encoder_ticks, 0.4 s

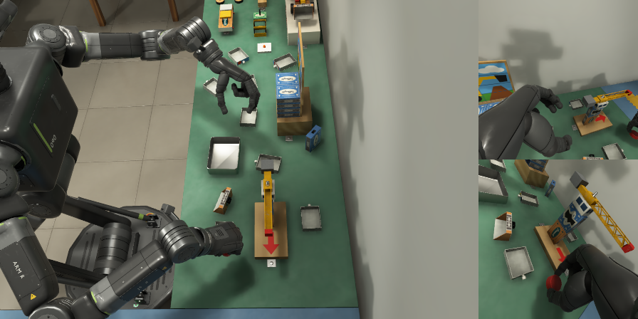R joints 42 51 -40 102 63 -65 0, 505 -241 90, 0 0 -100, 82 57 0, 14, tips 15 25 124, 15 64 126, 7 45 63, -10 42 56, -22 42 51. L joints 57 32 -36 105 57 -74 63, 542 69 273, 0 -65 -76, -100 0 0, 50, tips 15 -14 124, 24 -79 125, 6 -79 125, -10 -40 66, -21 -39 60. Torso joints 288. Base. Camera 650 -723 1143, -9 58 -81, 100 3 -9
2529,2627,1598,3212,2764,1304,2047,14,15,25,124,15,64,126,7,45,63,-10,42,56,-22,42,51,2701,2413,1642,3247,2698,1201,2766,50,15,-14,124,24,-79,125,6,-79,125,-10,-40,66,-21,-39,60,288,0,0,2048

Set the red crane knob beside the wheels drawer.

2472,2607,1566,3157,2726,1399,2015,0,16,36,121,17,53,122,7,45,63,-10,43,56,-21,42,51,2703,2413,1643,3247,2698,1200,2766,50,15,-14,124,24,-79,125,6,-80,125,-10,-41,66,-21,-39,60,287,0,0,2048
